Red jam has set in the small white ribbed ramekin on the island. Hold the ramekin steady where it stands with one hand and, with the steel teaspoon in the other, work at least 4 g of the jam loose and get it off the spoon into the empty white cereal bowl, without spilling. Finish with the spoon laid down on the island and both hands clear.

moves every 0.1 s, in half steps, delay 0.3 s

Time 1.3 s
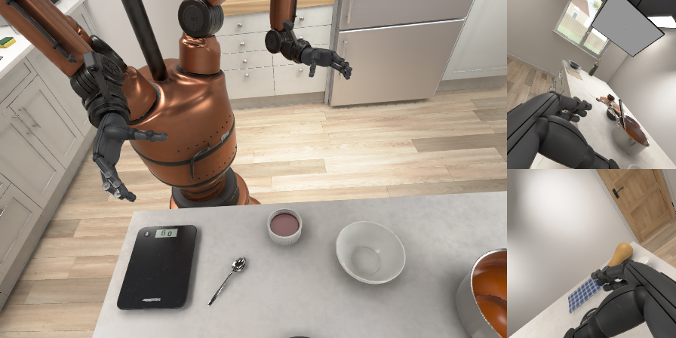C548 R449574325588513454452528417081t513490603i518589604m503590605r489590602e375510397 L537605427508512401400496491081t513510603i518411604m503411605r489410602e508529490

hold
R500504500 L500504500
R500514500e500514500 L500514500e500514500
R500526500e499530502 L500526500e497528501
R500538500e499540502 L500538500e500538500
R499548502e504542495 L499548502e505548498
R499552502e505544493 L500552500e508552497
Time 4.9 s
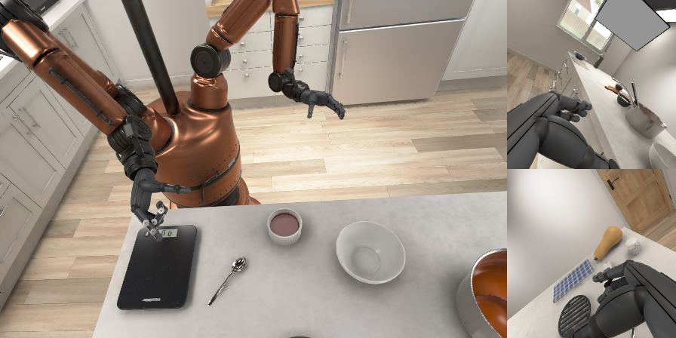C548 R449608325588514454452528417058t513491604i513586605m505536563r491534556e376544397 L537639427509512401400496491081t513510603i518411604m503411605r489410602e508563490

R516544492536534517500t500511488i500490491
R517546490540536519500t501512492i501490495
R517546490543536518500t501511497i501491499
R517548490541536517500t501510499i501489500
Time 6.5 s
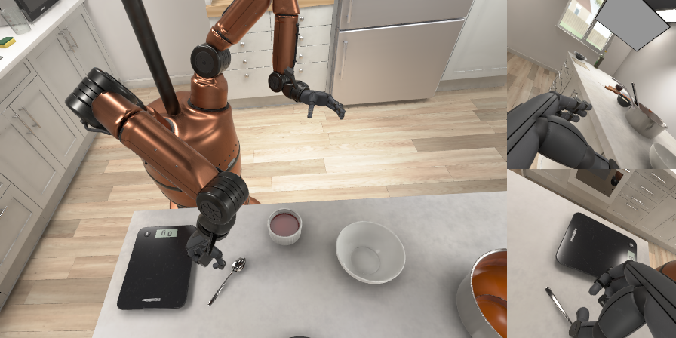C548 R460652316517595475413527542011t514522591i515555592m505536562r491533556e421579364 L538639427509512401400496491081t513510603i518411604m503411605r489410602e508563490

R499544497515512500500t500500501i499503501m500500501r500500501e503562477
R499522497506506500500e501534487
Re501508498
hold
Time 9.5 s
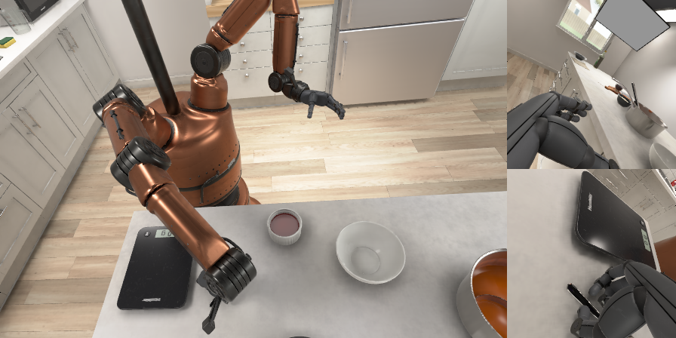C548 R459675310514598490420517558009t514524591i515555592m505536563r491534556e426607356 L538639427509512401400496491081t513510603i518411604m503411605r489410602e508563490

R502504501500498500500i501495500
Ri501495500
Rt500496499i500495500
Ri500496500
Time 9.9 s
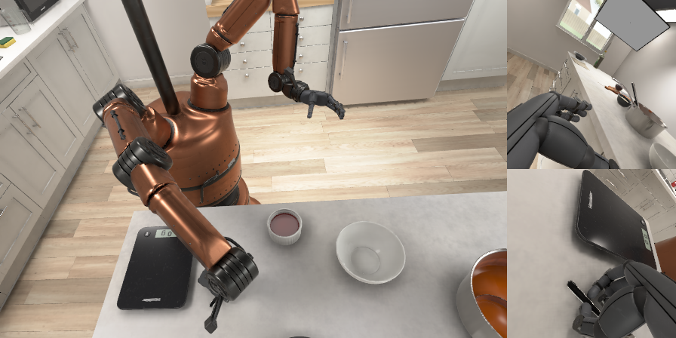C548 R460676310514598490420517557002t514528591i515549592m505536563r491534556e427608357 L537639427508512401400496491081t513510603i518411604m503411605r489410602e508563490

R500502500t500505498i500497498m500500499r500500499
Rt501507498i501497498m500500498r500500498
Rt501508498m500500497
Ri501497498m500500497r500500497
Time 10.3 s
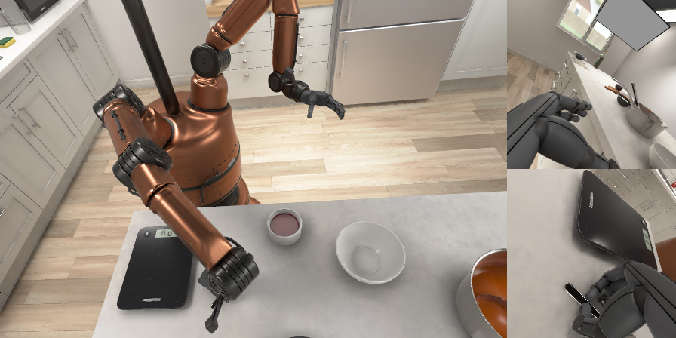C548 R460676310514598490419517557002t514526590i516544591m505536563r491534556e427608357 L537639427509512401400496491081t513510603i518411604m503411605r489410602e508563490

Rt501507497i501496498m500500497
Ri501495497r500500498
Rt501508496m500500498r500501498
hold
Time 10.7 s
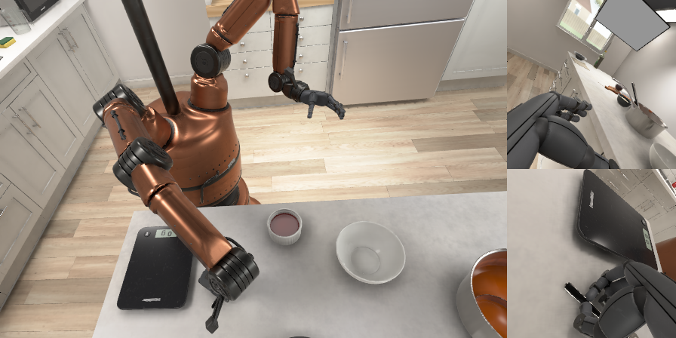C548 R460676310514598490419517557000t515529590i517544590m505536559r491534553e427608357 L538639427509512401400496491081t513510603i518411604m503411605r489410602e508563490

Rt501510495i500494497m500501498r500501498
hold
Rt501511494i499493496
hold
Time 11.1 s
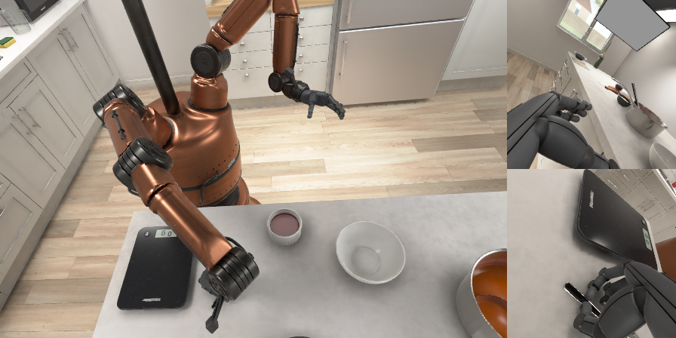C548 R460676310514598490419517557000t515529590i518543590m505536557r491535551e427608357 L538639427509512401400496491081t513510603i518411604m503411605r489410602e508563490

Rt502511495i499492496m500500499r500500499
Ri501491495m500500498
Rt502511495i502490495r500500498 Lt500503499i500496498m500498499
Rt503512494i503489493 Lt500510495i500489494m500493496r500496498
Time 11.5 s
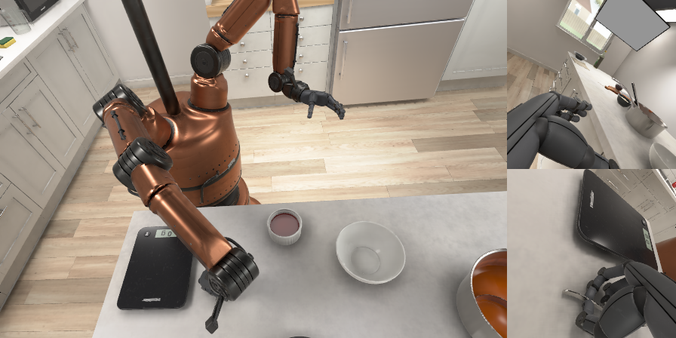C548 R460676310514598490419517557000t514532589i517542590m505537556r491535550e427608357 L537639427508512401400496491081t513510603i518411604m503411605r489410602e508563490

Rt503513493i503488492m500500499r500501499 Lt498515491i500483489m500485491r500492496
Lt500517487i500482487m500484489r500484490
Lt500512490i500487490m500489492r500484488
Li500493493m500492494
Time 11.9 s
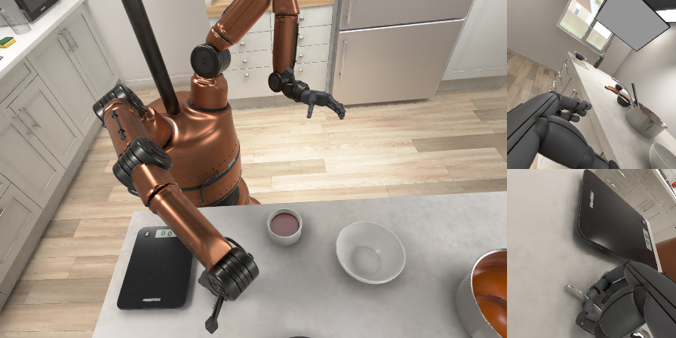C548 R460676310514598490419517557000t514532589i516542591m505537554r491536548e427608357 L537639427509512401400496491081t512519599i518404601m503404601r489406600e508563490

Lm500495496r500493494
hold
L497500497t500498502i500507505m500505504r500505504
R499488502i503489493m500500499r500500499 L484504476504502500500t500491507m500505504r500505504
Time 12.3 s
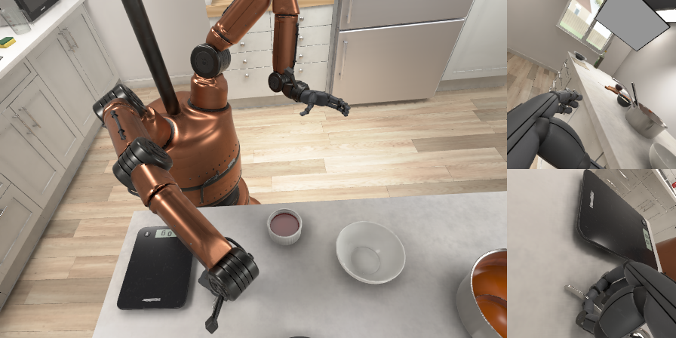C548 R460676310514598490419517557000t514532589i516542591m505537553r491536548e427608357 L537639427509512401400496491081t512531590i518391591m503391593r489391589e508563490

R498474504 L470510451509506499500t500493506i500507505m500505504r500505504
R498458504t503512494i502490494 L457514426512508498500t500497502i500505503m500505504r500505504
R503446503499500497500 L448516411514508497500m500505504r500505504
R511436505488494486500 L439516408516508498500t500501500
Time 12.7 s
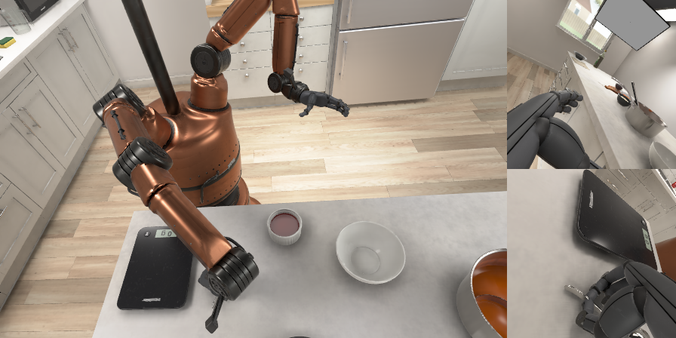C548 R460674311514598490419517557000t514532590i516542591m505537553r491536547e426606357 L535640423507514401400497492081t512526593i518396595m503394595r489394592e508564487

R518426508475486477500 L436516409516508498500t500499501i500501501m500502501
R523420514471484471500 L435516411516510498500t500497502
R527426518472484469500e449396533 L440518410515510500500t500499501i500499500m500501500
R535440521472484469500 L441518406515510500500t500495503i500503502m500502501
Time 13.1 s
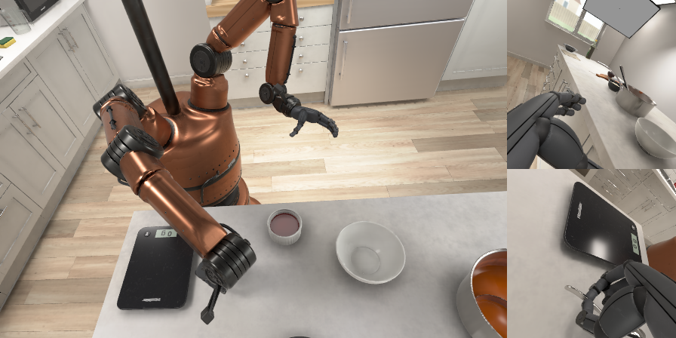C548 R462662311521596484419527552000t514533590i516542591m505537552r491536547e420589358 L524644404502525403400499498081t512525595i518400597m503399599r489399596e508566472

R544454525473484467500 L443518407516508498500t500499500i500501500m500501500
R549464527474484468500 L451524415514506497500t500499500i501500500m500499500
R553472528474484468500 L460530423509506499500i500499499
R562482532477486467500 L476540432504504500500
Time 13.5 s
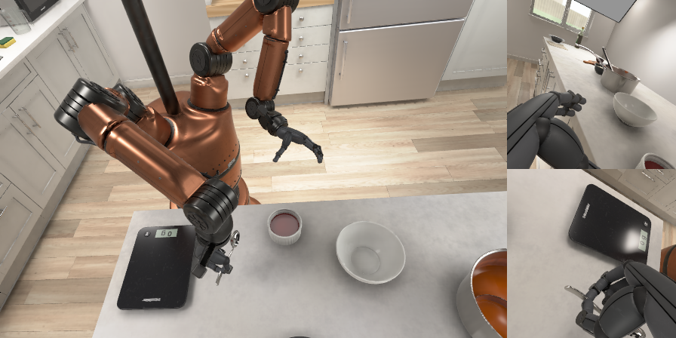C548 R469647315546583468423555533000t514533590i516542591m505537552r491536547e410570365 L510649384495536407400500505081t512521597i517401598m503401599r489399596e504568456

R570492535481486468500 L490548442
R574500535482486471500 L496544453
R573504532482486471500 L497534466
R547518522485490474500 L499518482
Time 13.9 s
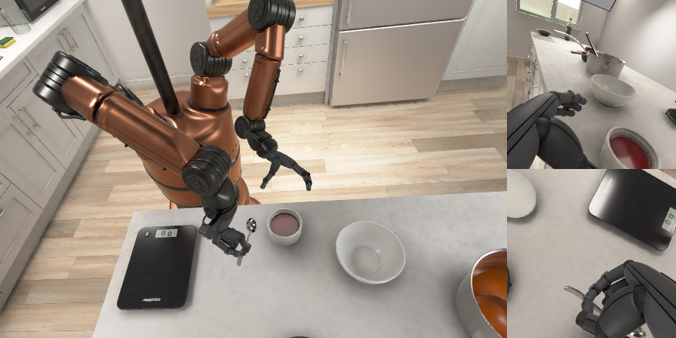C548 R483641321568562460437577513000t514533590i516542591m505537552r491536547e407564370 L503657368492542410400500509081t512521597i518400598m503399599r489399596e502577442

R519528512488492478500 L500504496
R504520506493494486500
hold
hold
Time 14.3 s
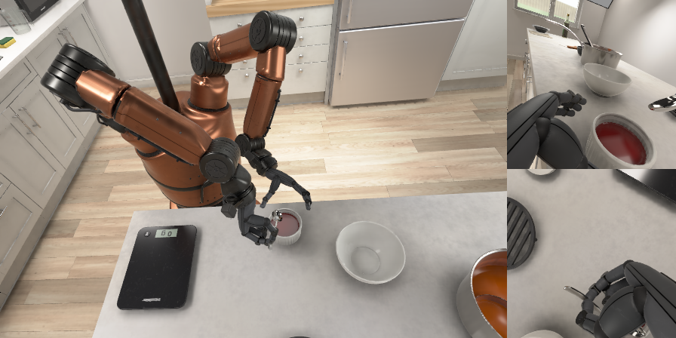C548 R496644327582542461454589497000t514533590i516542591m505537552r491536547e411563373 L502663361492542410400500509081t512521597i518400597m503399599r489399596e501582438

hold
L498506488
L497512475
L496514468
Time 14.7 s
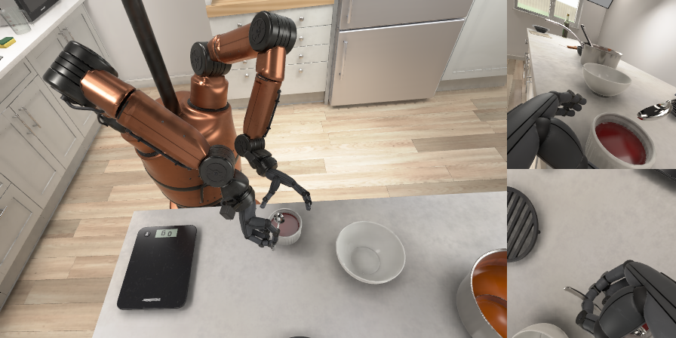C548 R497645327584537461457590495000t514533590i516542591m505537552r491536547e411563373 L502663361492542410400500509081t512521597i518400597m503399599r489399596e501582438

L495514470
L494514472
L496512472
L498506484
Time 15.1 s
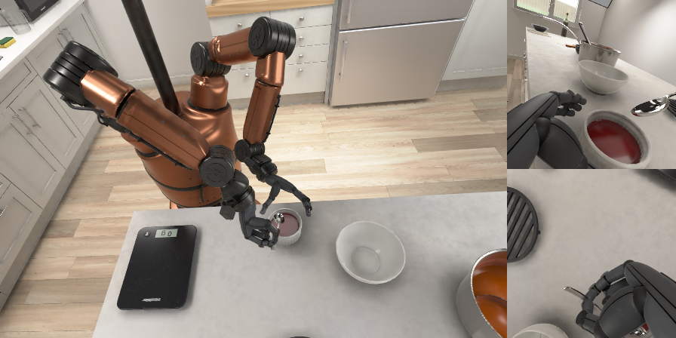C548 R497645327584537461457590495000t514533590i516542591m505537552r491536547e411563373 L502666356492542410400500509081t512521597i518400597m503399599r489399596e500586434

L500502496
hold
hold
Lt500498502i500503503m500506504r500505503
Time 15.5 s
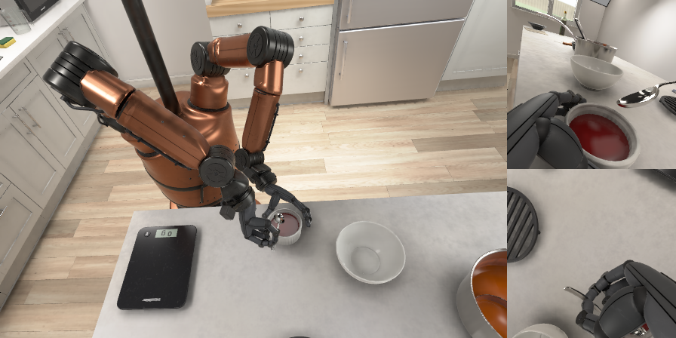C548 R497645327584538461457590495000t514533590i516542591m505537552r491536547e411563373 L501668351492542410400500509081t512521597i518400597m503399599r489399596e499588431

Lt500496503
Li500505503m500506503r500505503
Lt501497502i500508504m500506503r500505503
Lt501498501i500507504m500506503r500505503
Lt500498501i500505503m500505502r500505503
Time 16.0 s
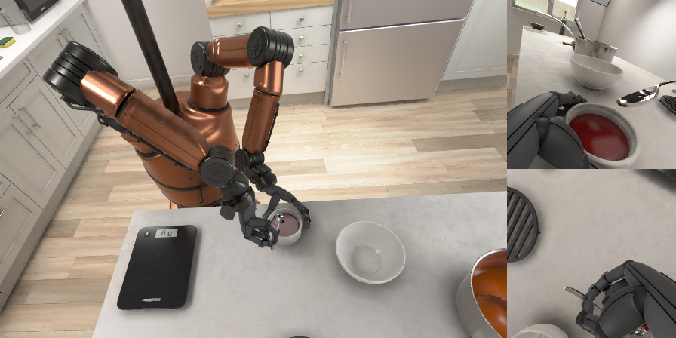C548 R497645327584538461457590495000t514533590i516542591m505537552r491536547e411563373 L501668351492542410400500509081t512519599i517403600m503404602r489403598e499588431

Lt500503498i500501500m500505501r500505502
Lm500505500r500506501
Lm500505500r500505500
Li500498499m500505500r500504500
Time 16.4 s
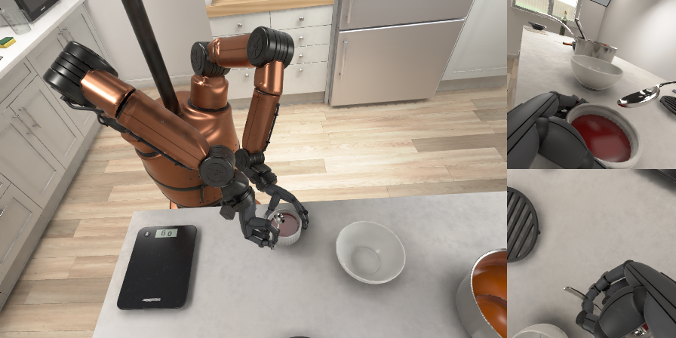C548 R497645327584538461457590495000t514533590i516542591m505537552r491536547e411563373 L501668351492542410400500509081t513517600i518408603m503411605r490409602e499588432

Lm500505500r500504500
Lm500505500r500505500
Lm500505500
Lt500498501i500503501m500501500
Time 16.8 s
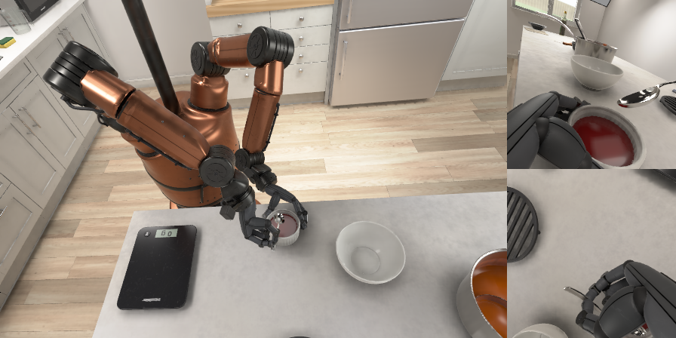C548 R497645327584538461457590495000t514533590i516542591m505537552r491536547e411563373 L501668351492542410400500509081t513520598i518410604m503417605r490415602e499588431

Lt500494503i500505502m500501500
Lt500490504i500507502m500502500
Lt500491503m500503500
L500498500t500492502i500507502m500507500r500503500
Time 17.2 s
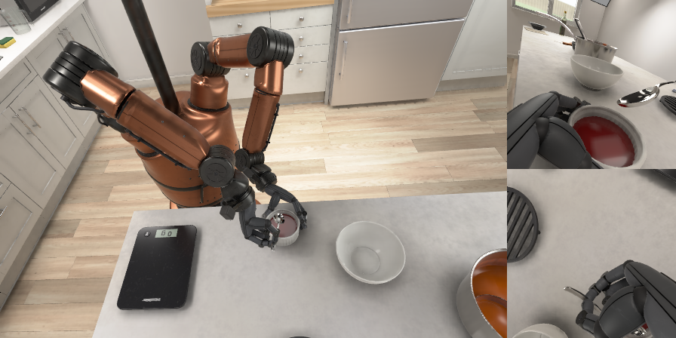C548 R497645327584538461457590495000t514533590i516542591m505537552r491536547e411563373 L501668351492542410400500509081t513519599i517412605m503419605r490419602e499588431

Lt500493502m500509500r500504500
hold
Lt500493502i500507502r500501500
hold
hold
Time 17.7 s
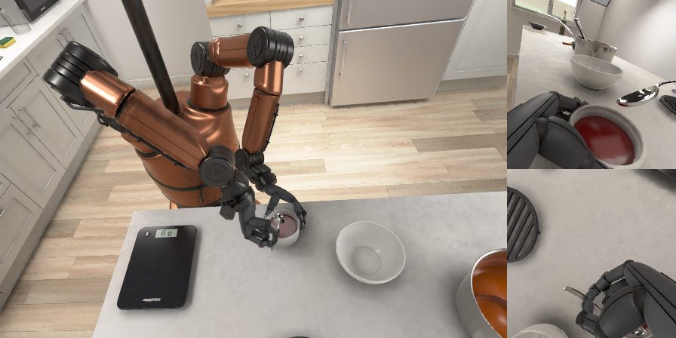C548 R497645327584538461457590495000t514533590i516542591m505537552r491536547e411563373 L501668351492542410400500509081t513514601i517414605m503420605r490421602e499588431

R497500503487502501500
R495500507471506503500
R498498510464506503500
R496498509464506503500 Lt499494501r500502500
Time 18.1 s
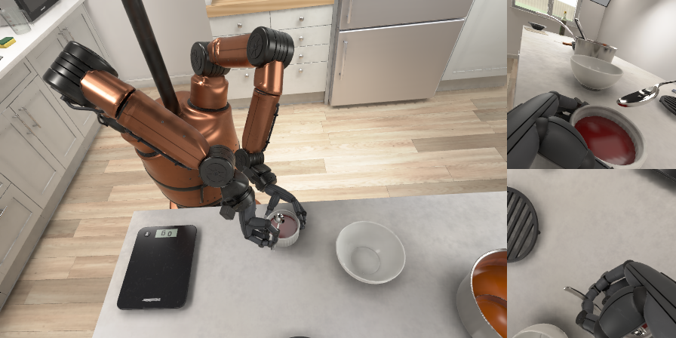C548 R496645327584537460457590494000t514533590i516542591m505537552r491536547e413562375 L501668351492542410400500509081t513514602i517414605m503420605r490421602e499588431

R495500507465508501500
R498502506467508501500e529510514
R502512512473504502500
R501522513480502502500
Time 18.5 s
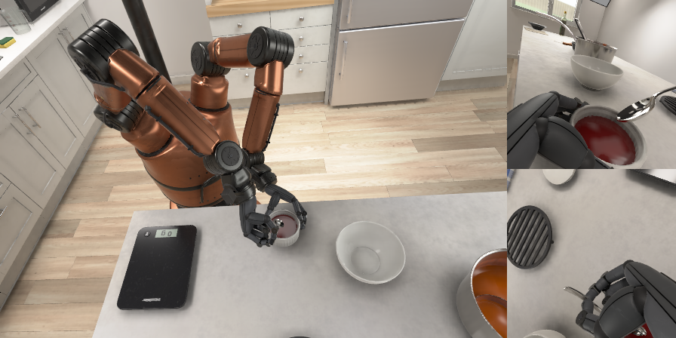C548 R495645328581527449455585472000t514533590i516542591m505537552r491536547e423559385 L501668351492542410400500509081t513513601i517414605m503420605r490422602e499588431

R501522509
R500520504501500498500
R499518502505500498500
R498516504507500499500
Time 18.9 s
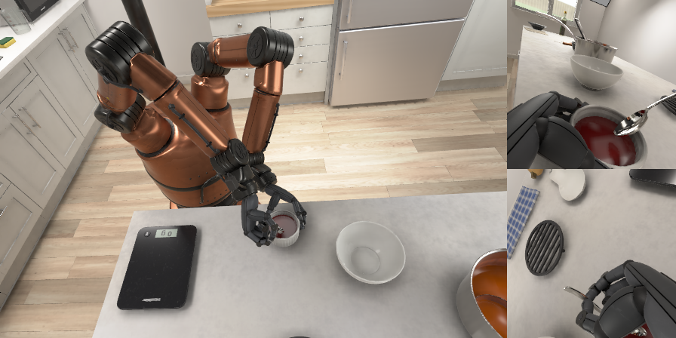C548 R496648330580518442453578459000t514533590i516542591m505537552r491536547e429562386 L501668351492542410400500509081t513514601i517415606m503420605r490422602e499588431

R500516504512500498500
R502516505517500496500
R501516507519500495500
R500514506521500496500
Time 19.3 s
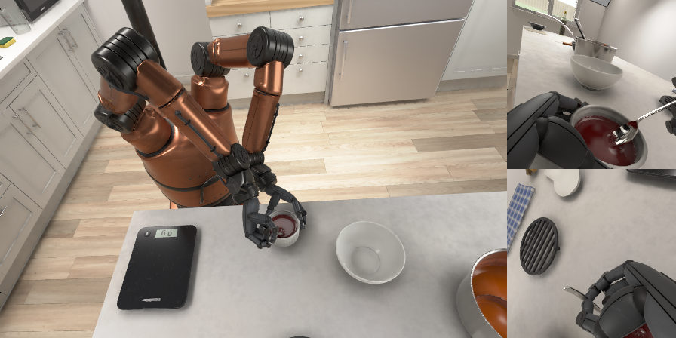C548 R496652331580519443454580462000t514533590i516542591m505537552r491536547e429564384 L501668351492542410400500509081t513514601i517415606m503420605r490422602e499588432

R501512507524500495500
R501510507526500494500
R499508502529500493500
R495502496531500493500
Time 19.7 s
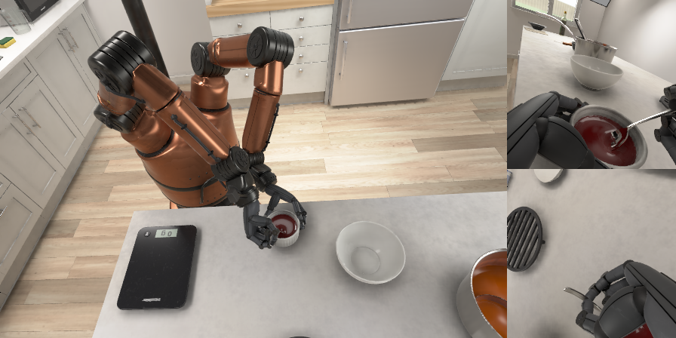C548 R496656332581525446456586475000t514533590i516542591m505537552r491536547e427564382 L501668351492542410400500509081t513514601i517415606m503420605r490422602e499588432

R493498495528500496500e500490511
R500494496522498494500e495494502
R503494493516500492500
R500494494518500494500
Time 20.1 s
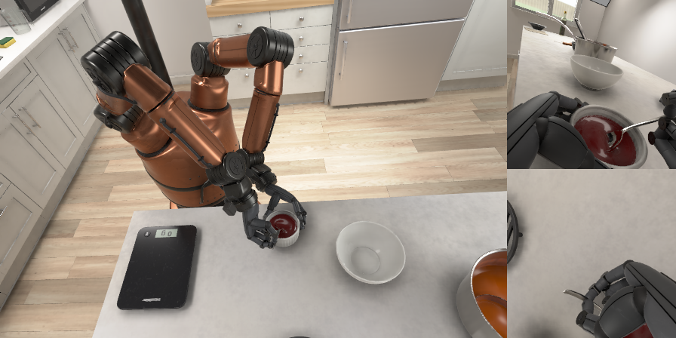C548 R496658332582532452461592495000t514533590i516542591m505537552r491536547e425562382 L501668351492542410400500509081t513514601i517415606m503420605r490422602e499588431

R496490494524498490500
R494486493527496483500
R499484493528496479500
R500486494529496477500
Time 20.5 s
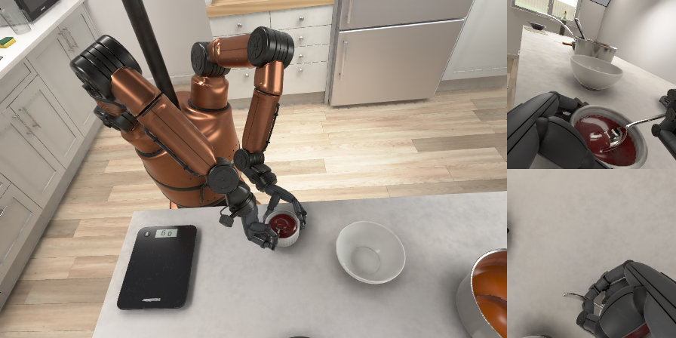C548 R496656331584535458465593508000t513533590i516542591m505537552r491536547e414566371 L501668351492542410400500509081t513514601i517415606m503420605r490422602e499588432

R498486495527496477500
R497486497524498479500
R499492497514498486500 Lt500490502m500505500r500502500
hold
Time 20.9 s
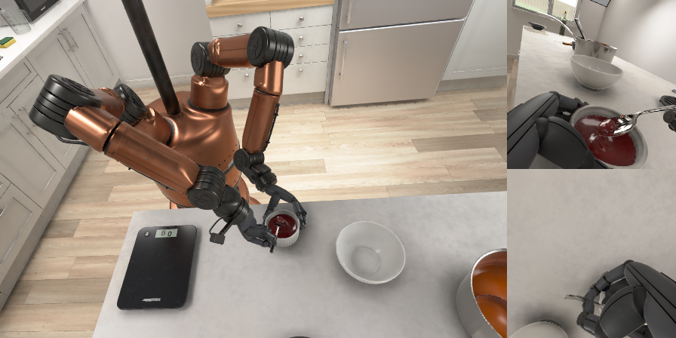C548 R496653330589530466480594528000t513533590i516541591m505537552r491536547e397576358 L501668351492542410400500509081t513514601i517415606m503420605r490422602e499588432

R501498503
Rt505512493
hold
hold
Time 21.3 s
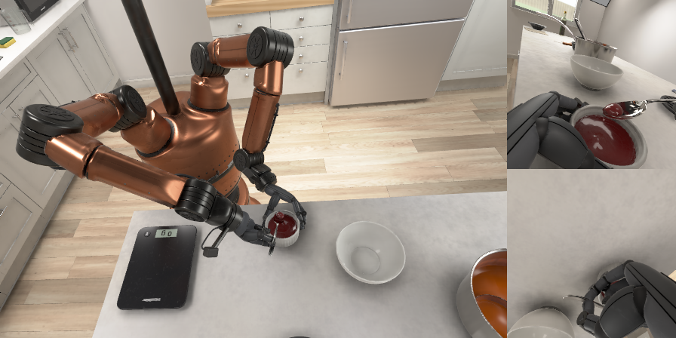C548 R496652329592525470487592536000t513533590i516541591m505537552r491536547e393581355 L501668351492542410400500509081t513513602i517415605m503420605r490422602e499588431

hold
R500500500
hold
hold
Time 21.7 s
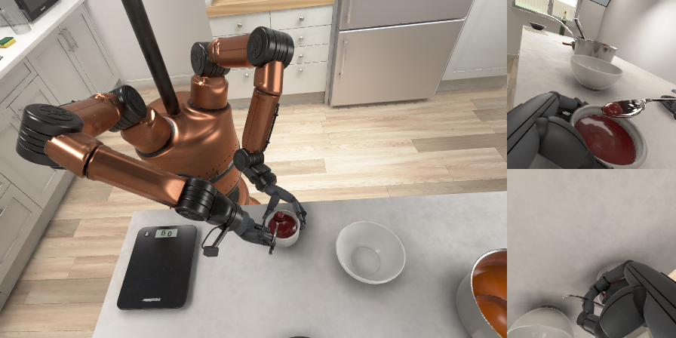C548 R496652329592525470487592536000t513533590i516541591m505537552r491536547e393581355 L501668351492542410400500509081t513513602i517414605m503419605r490422602e499588431

R502494501483504510500
R503488499466506520500
R503478497459508522500
R502478496459508522500
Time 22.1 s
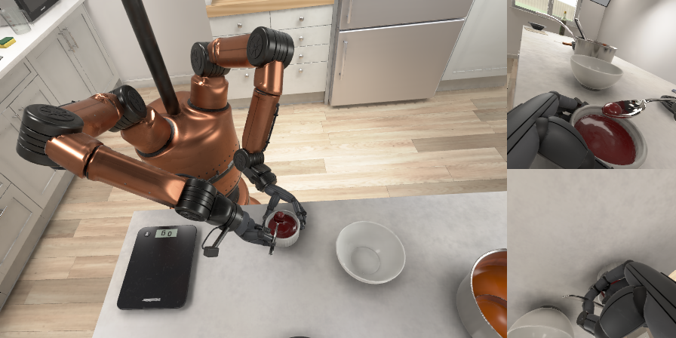C548 R496652329591526468484594532000t513533590i516541591m505537552r491536547e396577357 L501668351492542410400500509081t513513602i517414605m503419605r490422602e499588432

R500478496460508523500e578448584
R502480496461508521500e559470566
R502486496476506512500e536486539
hold
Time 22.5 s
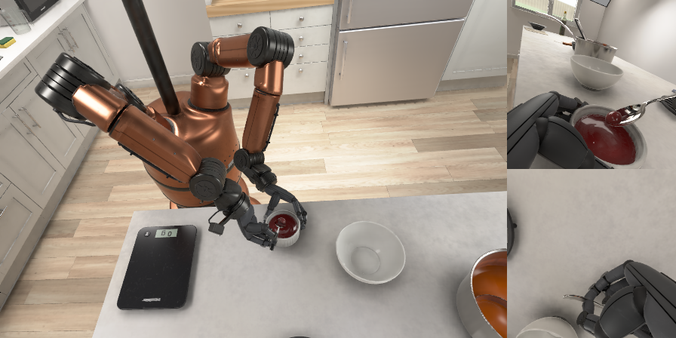C548 R496648328585529457471595506000t513533590i516541591m505537552r491536547e414562375 L501668351492542410400500509081t513513602i517414605m503419605r490422602e499588431

hold
hold
R500500500
Rt506512493i502491494
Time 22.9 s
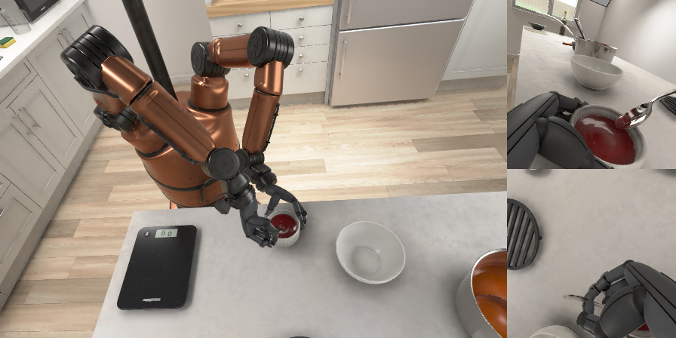C548 R496646327582528450464593494000t513533590i516541591m505537552r491536547e418560380 L501668351492542410400500509081t513513602i517414605m503419605r490422602e499588431

hold
hold
R498504504495500502500
R500510506487498505500
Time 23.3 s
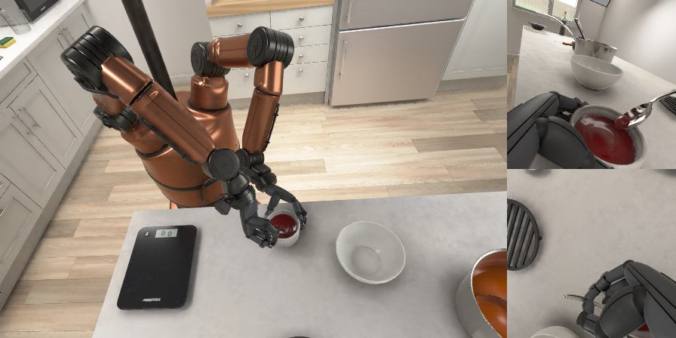C548 R496646327582528450464593494000t514533590i516541591m505537552r491536547e418560380 L501668351492542410400500509081t513513602i517414605m503419605r490422602e499588431

R501514509484498507500e524504514
R501516507485500505500e522506509
R501516507
R500514504
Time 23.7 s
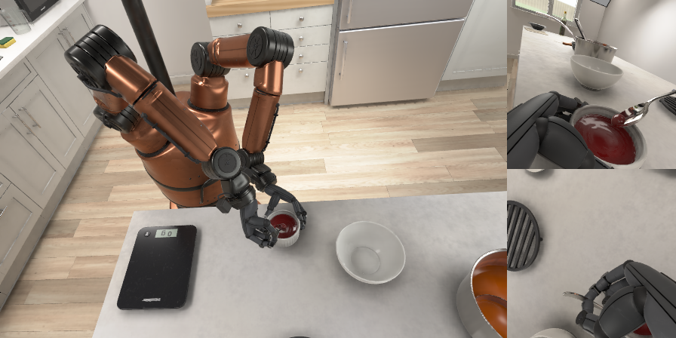C548 R496648328581527449462592488000t514533590i516542591m505537552r491536547e422560382 L501668351492542410400500509081t513513602i517414605m503419605r490422602e499588431

R499516502504500500500
R499516502
R499516502507498499500
R500516504510498498500
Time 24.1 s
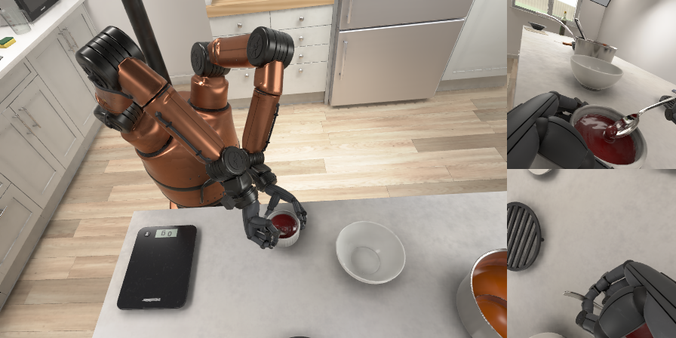C548 R497651329581526447461591484000t514533590i516542591m505537552r491536547e424562382 L501668351492542410400500509081t513513602i517414605m503419605r490422602e499588431

R500514504514500497500
R500514504517500496500
R501514507519500495500
R501512509517500496500
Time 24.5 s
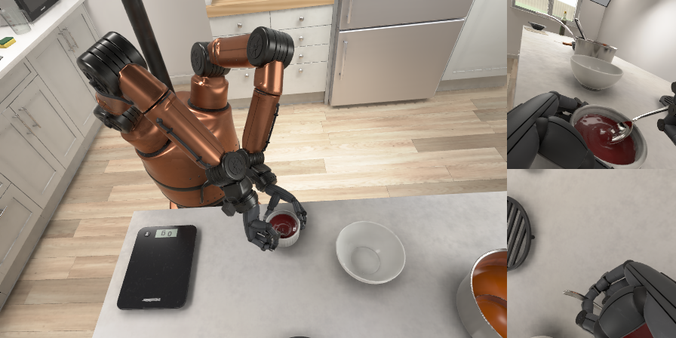C548 R497655330582528450462592489000t515533590i516542591m505537552r491536547e424563380 L501668351492542410400500509081t513513602i517414605m503419605r490422602e499588431

R504506512512500496500e501502498
R503504514512500496500e494502493
R501506507515500495500e473510467
R499508502522500494500
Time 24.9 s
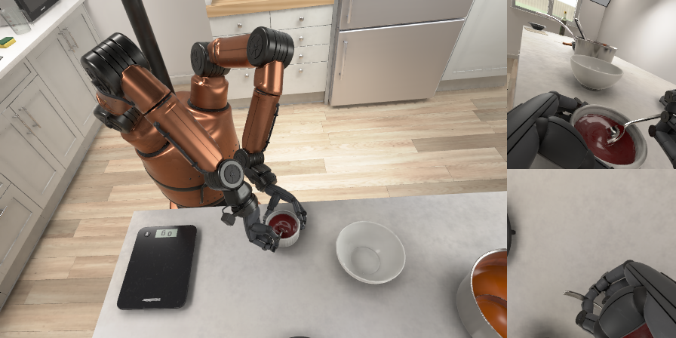C548 R497658331583532454465594501000t515533590i516542591m505537552r491536547e425564381 L501668351492542410400500509081t513513602i517414605m503419605r490422602e499588431

R496508494526500494500
R497504492529500493500
R500502496530498491500
R500496496529496488500
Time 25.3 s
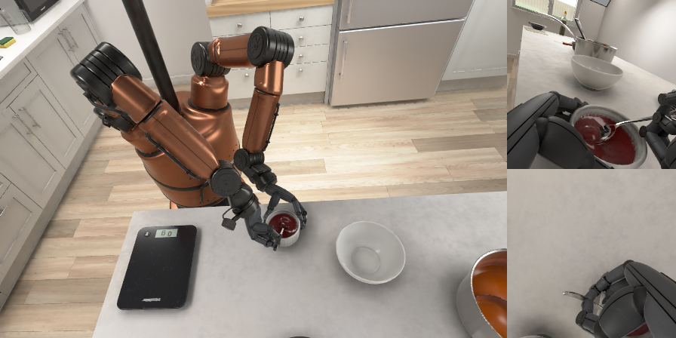C548 R498660332583535458468594515000t515533590i516542591m505537552r491536547e415569368 L501668351492542410400500509081t513513602i517414605m503419605r490422602e499588431

R498492495528496485500
R499488493526496485500
R500484494525496482500
R500482496523498481500
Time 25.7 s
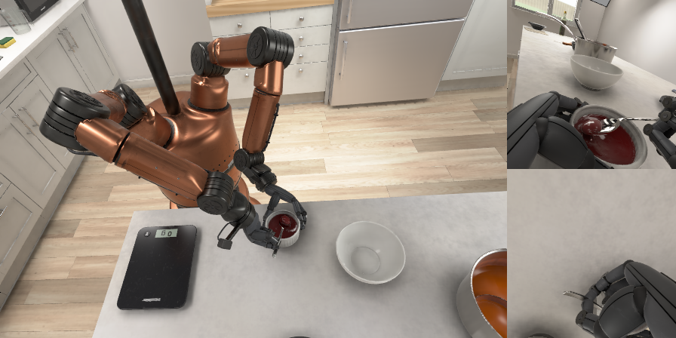C548 R497660331587537467475590535000t515533590i516542591m505537552r491536547e401581356 L501668351492542410400500509081t513513602i517414605m503419605r490422602e499588431

R500476496523498481500
R500470496524498479500
R499474497517500485500
R498488499507500494500e485522494
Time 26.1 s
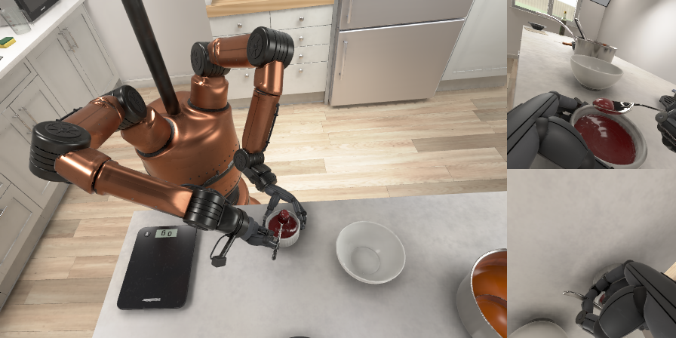C548 R497657330592531475485585551000t515533590i516542591m505537552r491536547e391592350 L501668351492542410400500509081t513513602i517414605m503419605r490422602e499588431

Re495514496
R500500500501500498500
hold
hold
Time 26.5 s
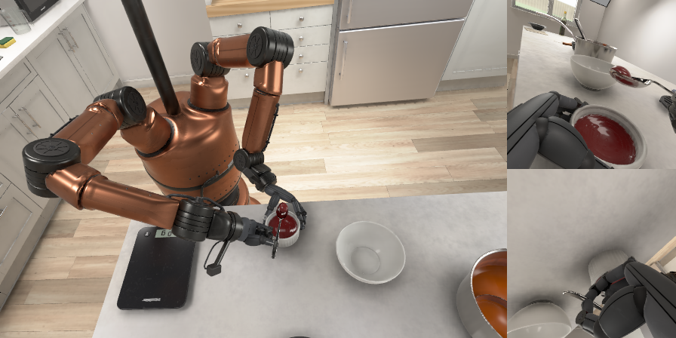C548 R497653329594526478492580559000t515533590i516542591m505537552r491536547e387598348 L501668351492542410400500509081t513513602i517414605m503419605r490422602e499588431

hold
hold
hold
hold
